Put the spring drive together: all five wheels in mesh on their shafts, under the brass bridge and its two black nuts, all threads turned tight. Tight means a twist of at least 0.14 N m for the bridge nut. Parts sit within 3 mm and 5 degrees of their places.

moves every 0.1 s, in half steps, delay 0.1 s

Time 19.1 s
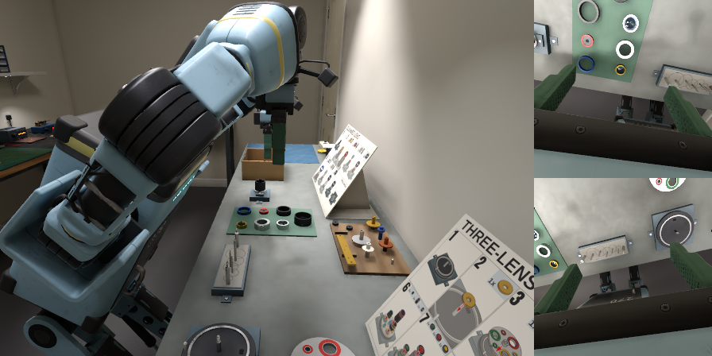C520 R508543398500600500493500400110e473519335 L503566485499600501493500400110e480535554

hold
R500494500e516512500 L500494500e510508499
R498478500e536522503 L498478500e525516496
R498462500500500498500e527500506 L500462500500500498500e532510491
R498450500e505470507 L500452500e528498488
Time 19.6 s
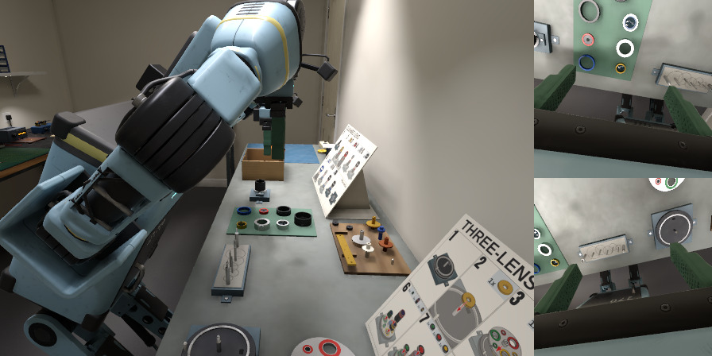C520 R507538398501600500493500400110e478520336 L503561484500600500493500400110e484537553

R496448499e495456507 L498448500e522490485
R498454502e495458507 L498454502e514484488
R502464500e495462503 L500464500e505474495
R504474501e496464499 L502472500e496468499
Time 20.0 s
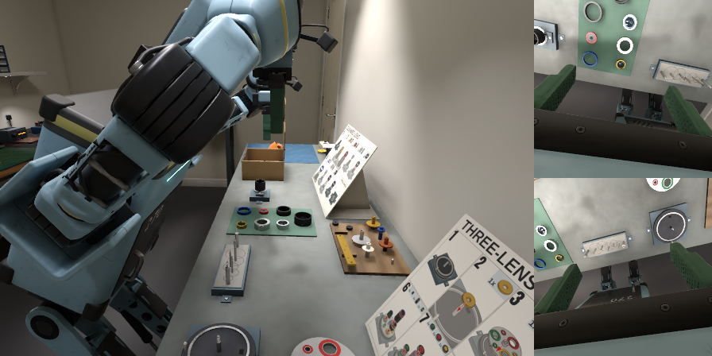C520 R507529398501600500494500400110e477513337 L503552485500600500493500400110e487535551

R504486499500500502500e496474497 L504486501500500502500e494476501
R504500499 L502500500
hold
hold
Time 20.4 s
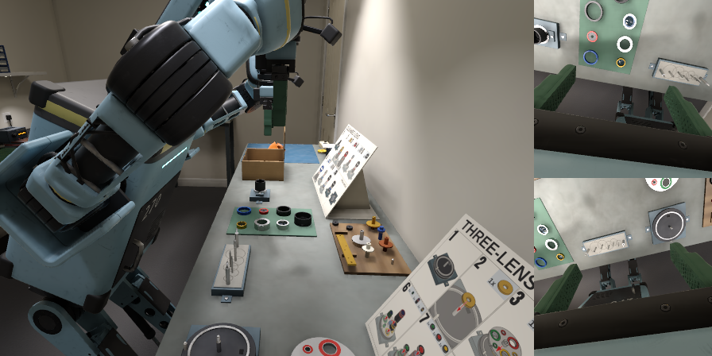C520 R508527398500600500493500400110e477508337 L503550485499600500493500400110e486530551

hold
hold
B500501497
B499505490
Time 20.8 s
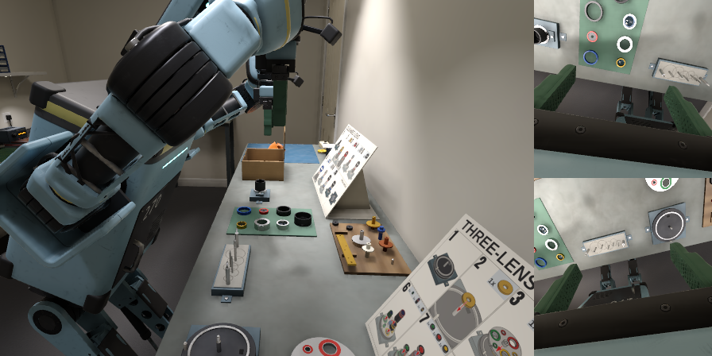C520 R508526398500600500493500400110e477508337 L503549484499600500493500400110e486530551

B497512479
B495518468
B494523458
B494527450
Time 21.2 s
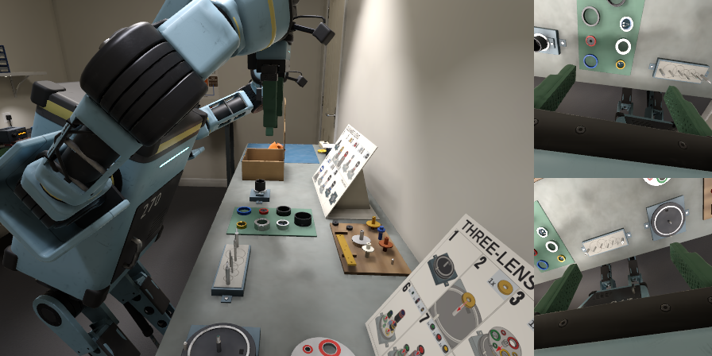C520 R503526396500600500486500401110e470508337 L506549483499600500485500401110e492530551

B494531443
B493533439
B493535437
B493535436
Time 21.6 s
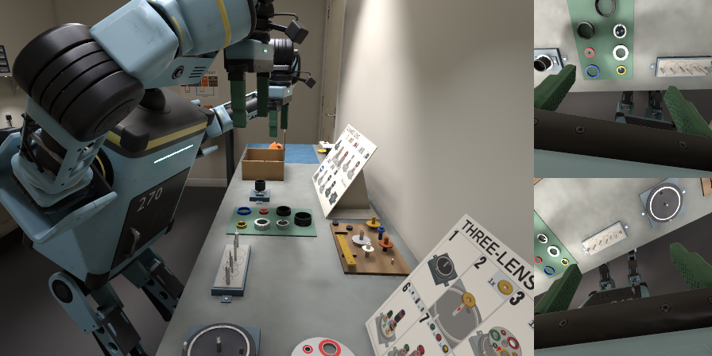C520 R492526394500600500466500406110e445508344 L511549478499600500466500406110e513530547

B493534436
B493532440
B494530445
R500500500 B494526452
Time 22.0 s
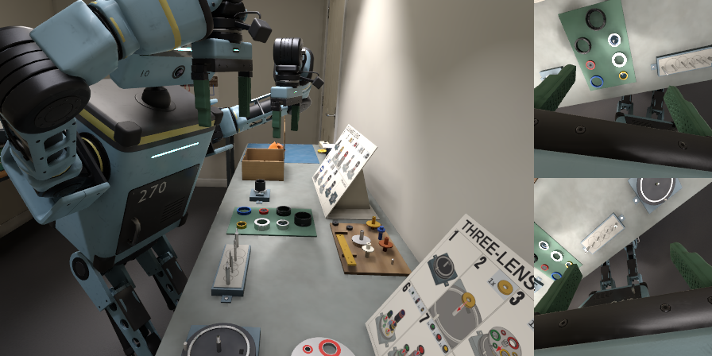C520 R481526394500600500449500414110e426508353 L516549473500600501449500414110e531530540

B495521461
B496516471
B498510481
B499504492
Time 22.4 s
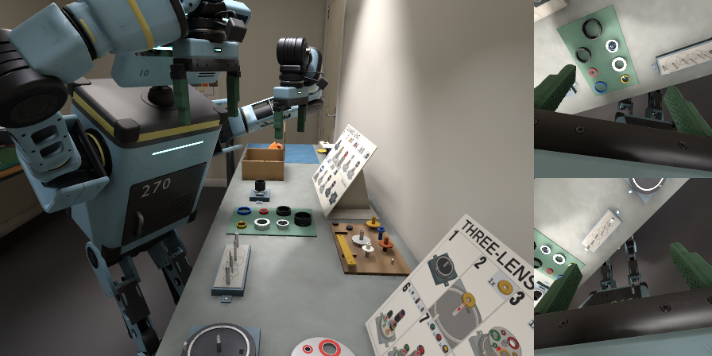C520 R476526395500600500441500419110e417508359 L518549470500600500441500419110e539530535

hold
hold
hold
hold
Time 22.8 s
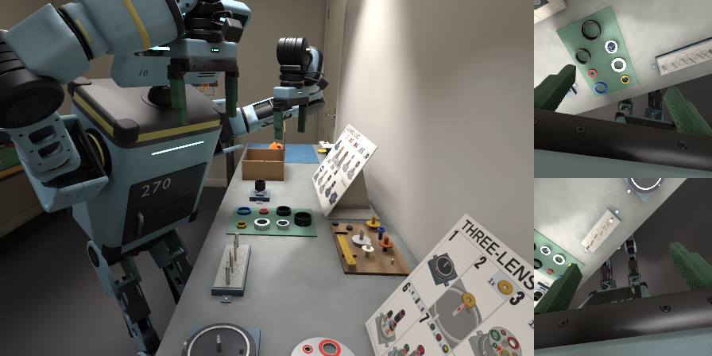C520 R475526394500600500441500419110e417508359 L518549470500600501441500420110e539530535

hold
hold
hold
R488514482500506500500e473496490 L510520497500500500460e499502510
R475530464500514500500e451502477 L521542495500500500460e497504520
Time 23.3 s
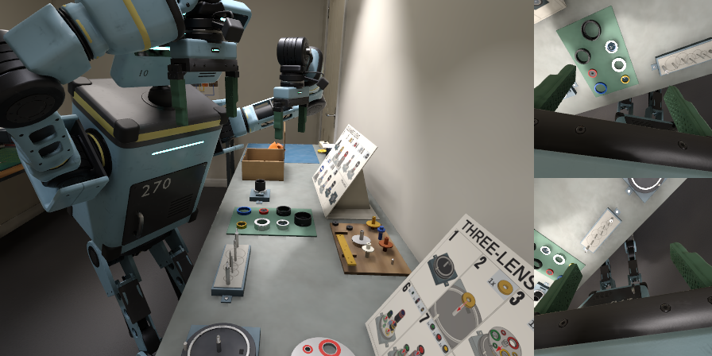C520 R475526394500600500441500419110e417508359 L518549470500600500441500420110e539530535

R465540448500520500500e444518466 L532562491500500500460e496504528
R460546442500522500500e443530459 L540578488500502500460e494506527
R459548437500522500500e441536461 L546586487500502500460e501520518
R459550437500522500500e438538465 L550586487500500500465e507534509
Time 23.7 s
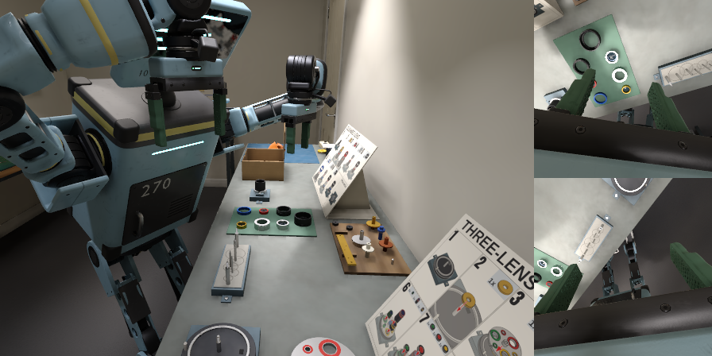C520 R467536382500600500429500429110e402513350 L526565468499600501440500420052e539533541

R459550437500524500500 L554584488e509540505
R458548439500524500500 L559582486498500498500e508536499
R456548439500524500500 L563578483498502498500
R456550439500522500500 L569570482
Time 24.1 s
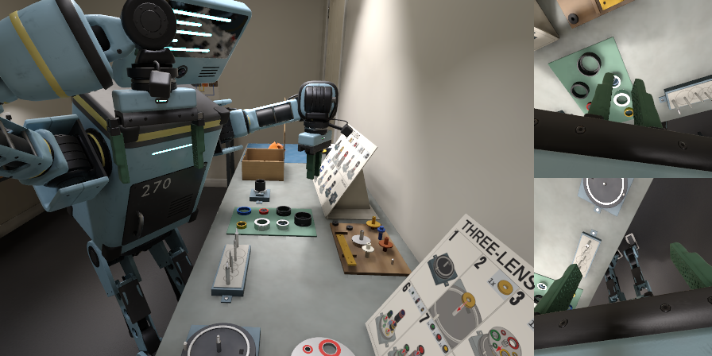C520 R458547369500600500418500443110e388522344 L538584464500600500440500420024e541541541

R459550437500522500500 L578558479
R459550437500524502500 L586548478
R459550437500524502500 L592534477
R460548440500522500500 L595522476e506504458
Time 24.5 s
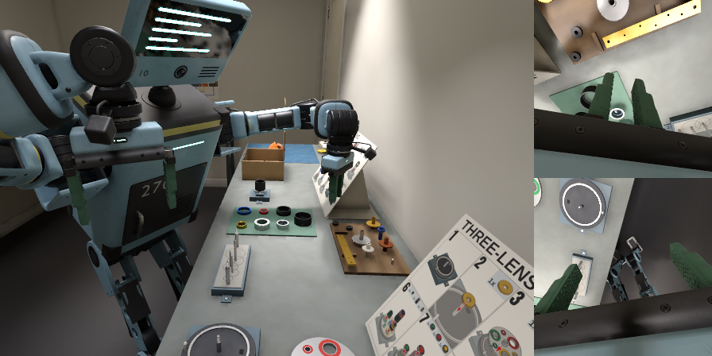C520 R448558355500600500409500459110e376532341 L556596460499600500439500420024e542547535

R465540450500518500500 L591522475e507512451
R471530461500514500500 L580530477500502498500
R485518480500508500500 L555540486
L529536492
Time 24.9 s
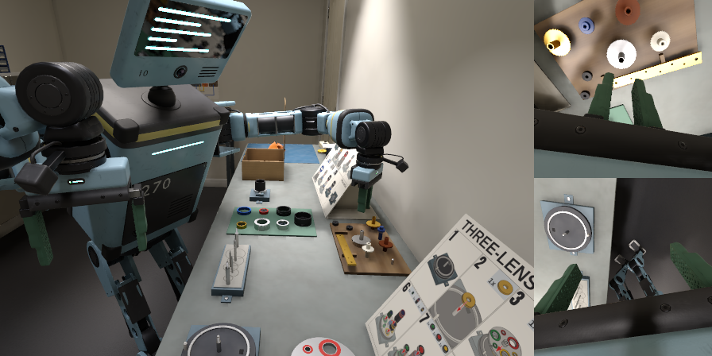C520 R442566345500600500405500470110e369537341 L573602455499600501439500421024e543549527

L510524497
hold
hold
hold
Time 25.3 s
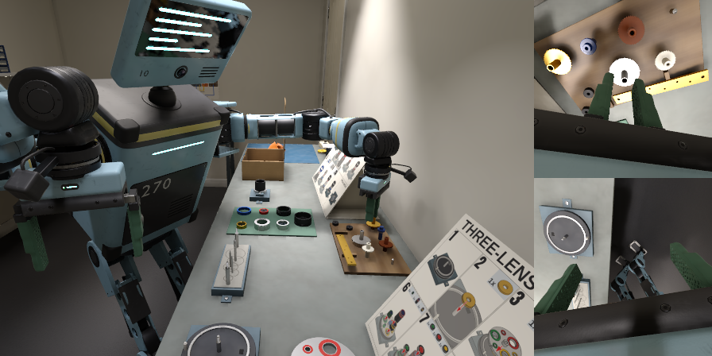C520 R441566344500600500404500471110e368537341 L577607454500600500439500421024e544552525

hold
hold
L492518503
L483536506
L479552507
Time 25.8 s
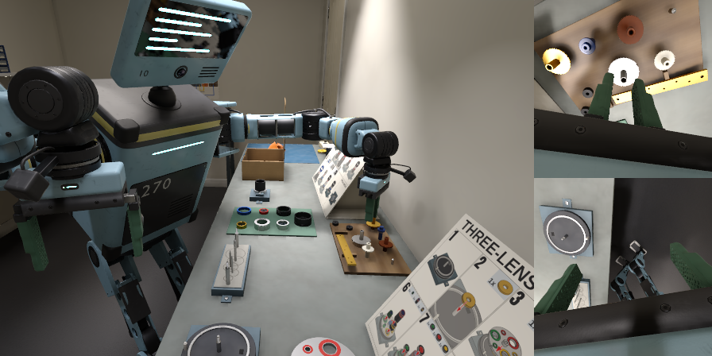C520 R441566344500600500404500471110e368537341 L575609455500600500439500421024e544553526

L481556507
L487550504
L496536501
L498520500
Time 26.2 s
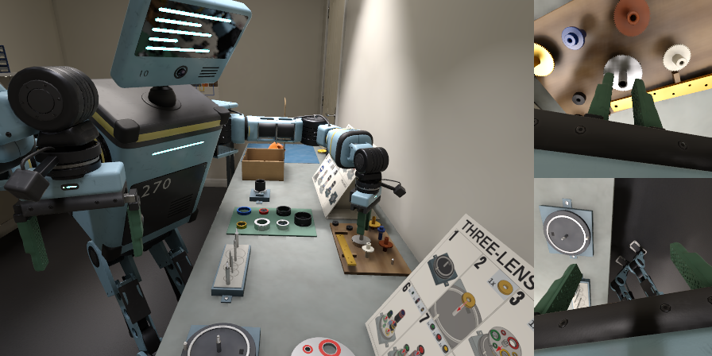C520 R441566345500600500404500471110e368537341 L572619456500600500439500421024e544557528

hold
L500500500
L500500500500500502476
hold
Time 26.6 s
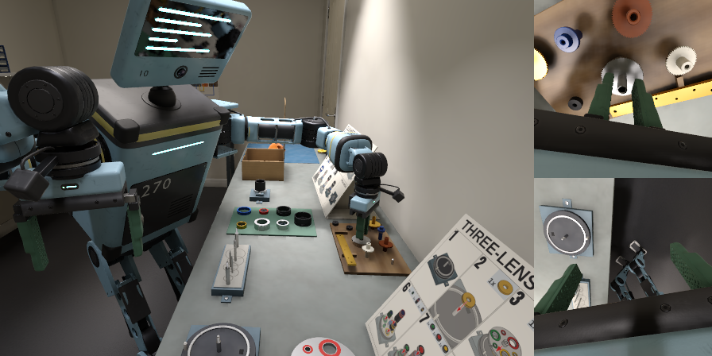C520 R441566344500600500404500471110e368537341 L572622456500600500439500421024e544559528

L500500500500500500500
hold
hold
hold
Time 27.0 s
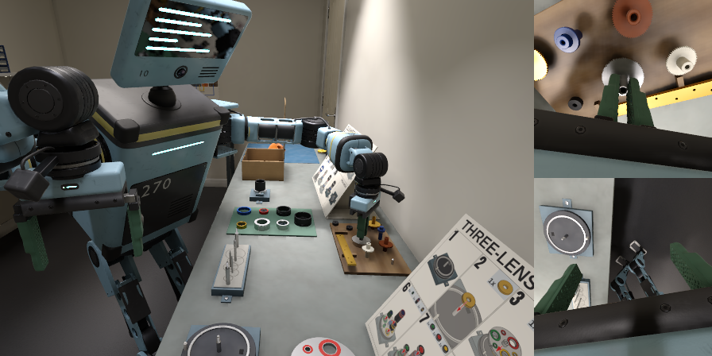C520 R441566344500600500404500471110e368537341 L572622456500600500439500421011e544559528

L500478500e500482502
L500452500500502500500
L494428497500508500500
L484416496500516500500
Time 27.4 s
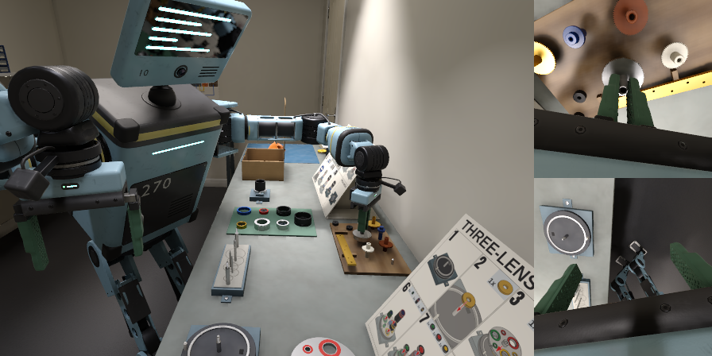C520 R441566344500600500404500471110e368537341 L571613456499600500437500423011e544554528

L465412491500524500500
L443422488500528500500
L424444483500528500500e497470504
L410466479500528500500
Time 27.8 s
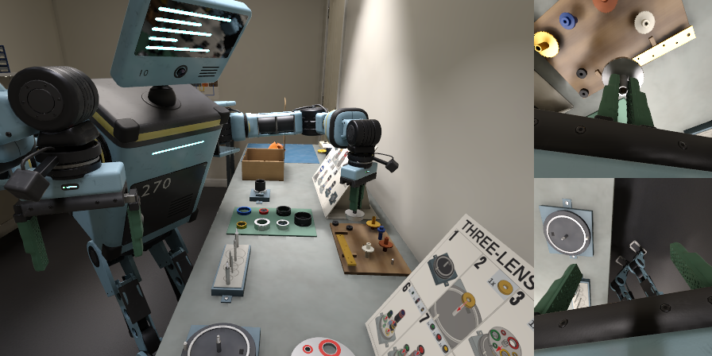C520 R441566344500600500404500471110e368537341 L562597454500600500424500435011e543549529

L403484476500528500500
L403494474500528502500
L401498475500528502500
L401500475500528500500e500492470
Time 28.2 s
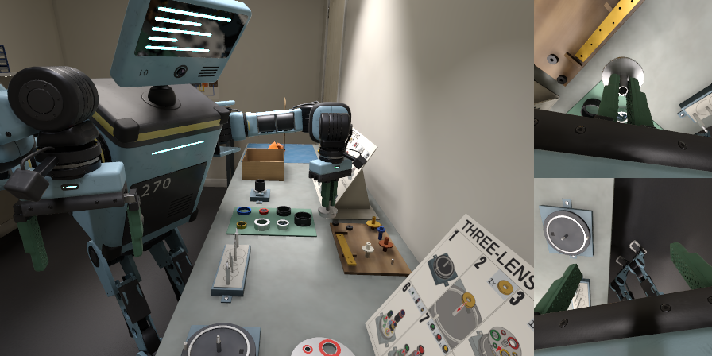C520 R441566344500600500404500471110e368537341 L541594449500600500412500452011e543546527

L401500475500528500500e500490462
Re498494502 L401498475500528502500e498492455
L401498475500528502500
L401498475500528500500
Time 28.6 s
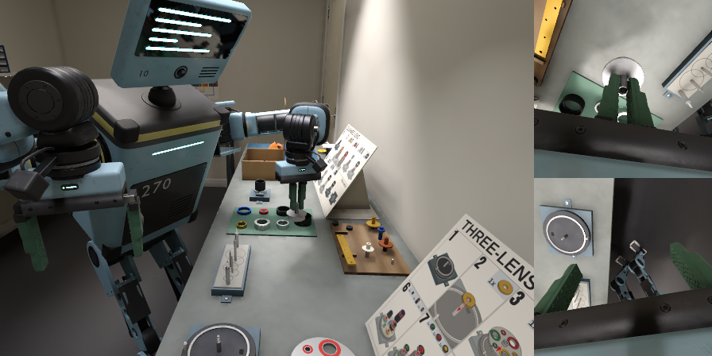C520 R441566345500600500404500471110e368536342 L516594443500600499403500475011e543544516

L401502475500528500500
L403500476500528500500
L404500478500526502500
L410502479500524502500e480488432
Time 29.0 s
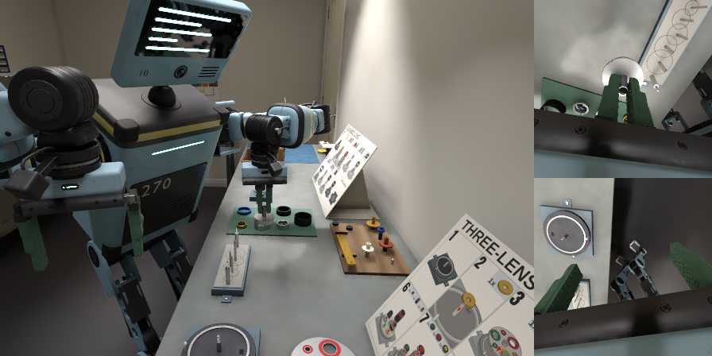C520 R441566344500600500404500471110e368536342 L494594438500600500400500496011e540543501

L434510484500518500500
L459514490500512500500
L481510495
hold
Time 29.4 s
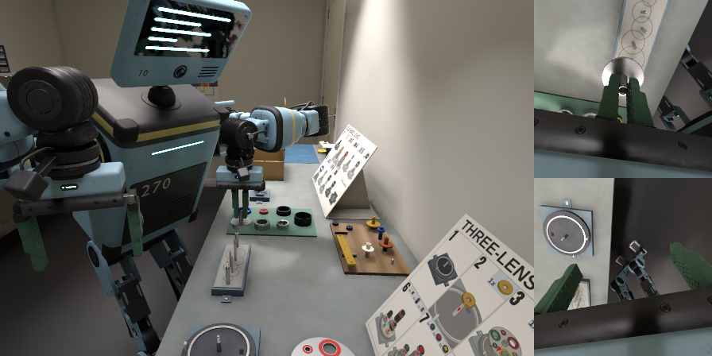C520 R441566344500600500404500471110e368536342 L484596436500600500400500506011e537543493

hold
hold
L493512503
L489526506
L487532506502500500500
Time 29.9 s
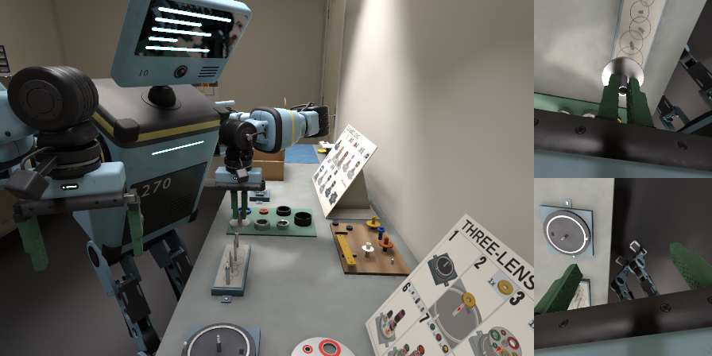C520 R441566344500600500404500471110e368536342 L483598436500600500400500506011e537543492

L487530506
L489526504
L491524505500498500500
L495524503
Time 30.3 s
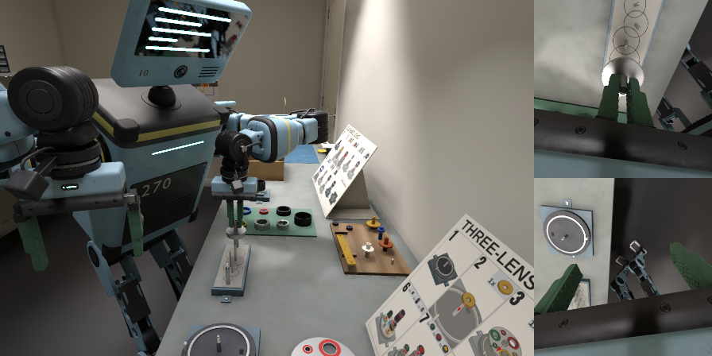C520 R441566344500600500404500471110e368536342 L480604437500600501400499506011e537547490

L498528502
L500538500
L500546500
L500544500
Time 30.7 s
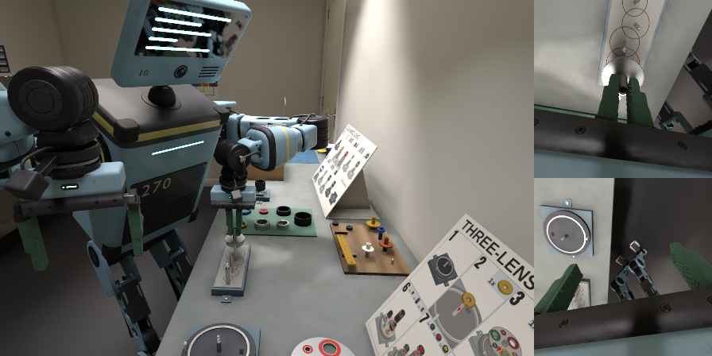C520 R441566344500600500404500471110e368536342 L480611438500600501400500505011e537552490

L500536500
L500520502
hold
hold
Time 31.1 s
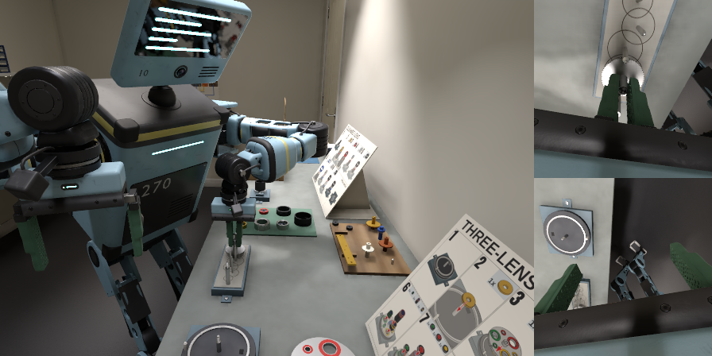C520 R441566344500600500404500471110e368536342 L480619437500600500400500505011e537556490

L500504500500500500513
hold
hold
L500498500
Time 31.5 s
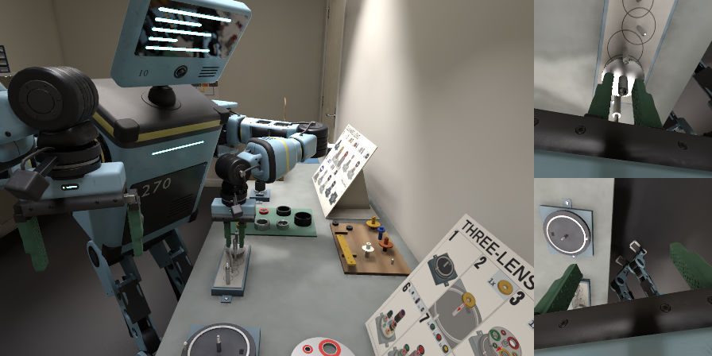C520 R441566345500600500404500471110e368536342 L480619438500600500400500505024e537557490

L500486500
L500462500e502472502
L515446506500494500500e506462517
L542444516500480500500e516464545
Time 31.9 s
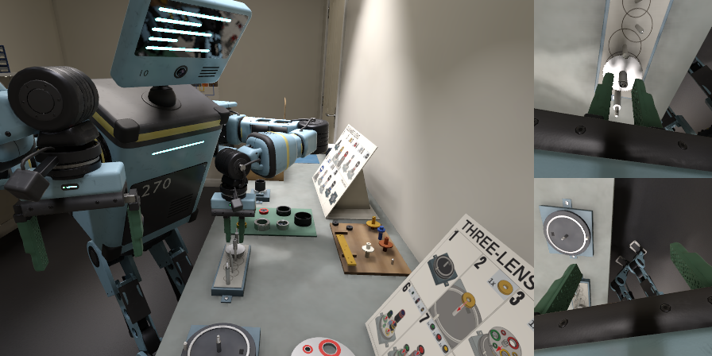C520 R441566344500600500404500471110e368536342 L481612438500600500400500503024e538552491

L567454526500470500500
L582472532500466500500
L590486535500464500500
L590496535502464500500
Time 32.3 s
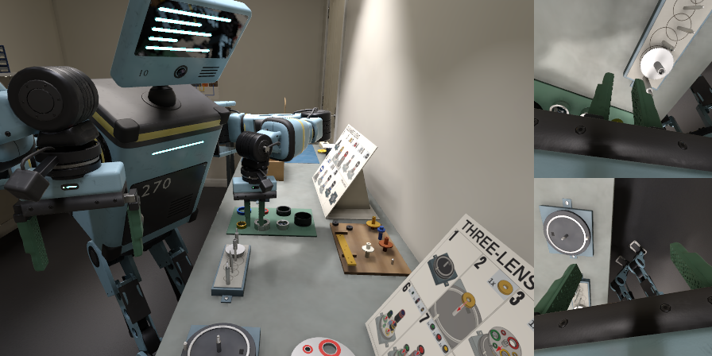C520 R441566345500600500404500471110e368536342 L498605444500600500402500478024e542548509

L590500535502464500500
L590500535500464500500e503498575
L590500535500464498500
L590500535500464498500
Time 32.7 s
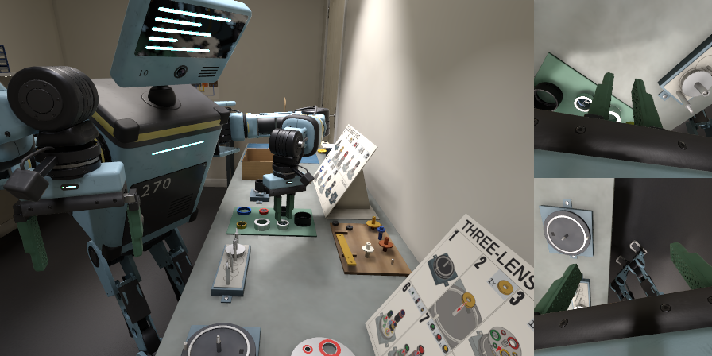C520 R441566344500600500404500471110e368536342 L516605451499600500411499455024e544549522

L590500535500464500500
L590500535500464500500
L590500535500464498500
L592500536500464498500e493496535
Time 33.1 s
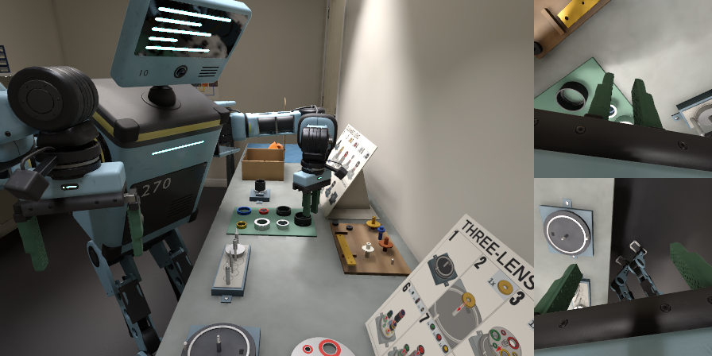C520 R441566345500600500404500471110e368536342 L538605460499600500429500430024e542550537

L590500535500464500500
L590500535500464500500
L590502535500464498500
L590500535500464498500
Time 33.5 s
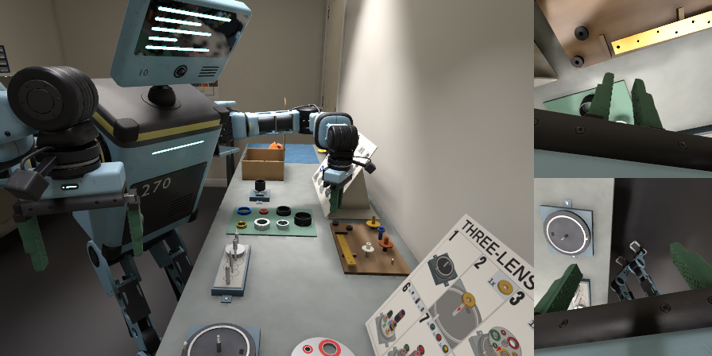C520 R441566344500600500404500471110e368536342 L556605466499600500448500415024e541550542

L590500535500464500500
L590504535500464500500
L588510533500464498500e503500490
L586518533500464498500e504500486
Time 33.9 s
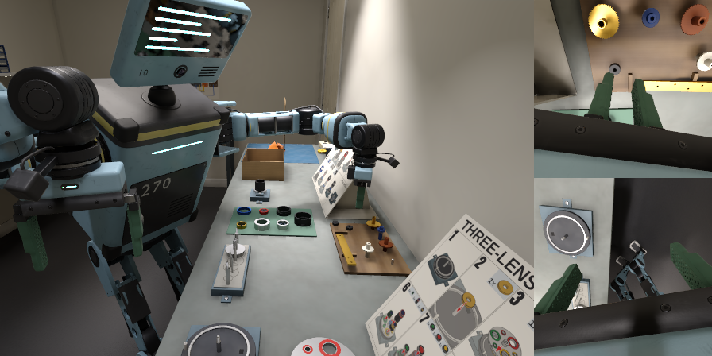C520 R441566345500600500404500471110e368536342 L576606474499600500474500404024e541551544

L569528526500470498500
L540538516500480498500
L517534507500490498500
L504516501
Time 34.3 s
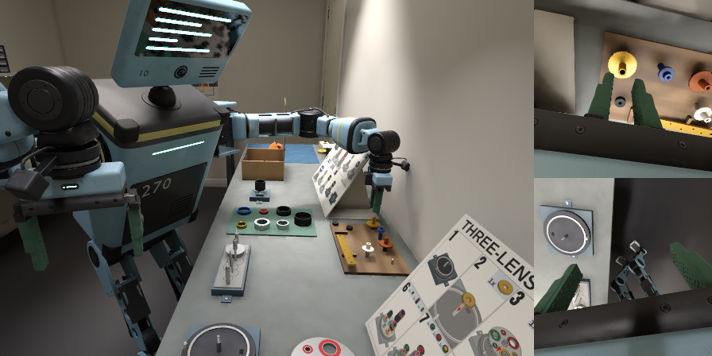C520 R441566345500600500404500471110e368536342 L589613479500600500494500400024e542554541

hold
L500500498500500500500
L500500500
hold
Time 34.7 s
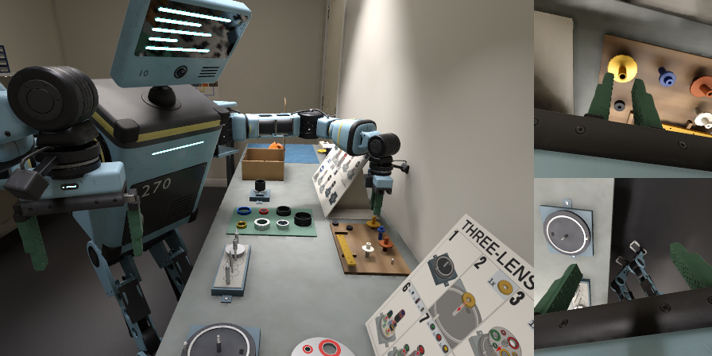C520 R441566344500600500404500471110e368536342 L589614479500600500494500400024e542554540

Le500490500
Le501476496
L498500498e501468492
Le499470496
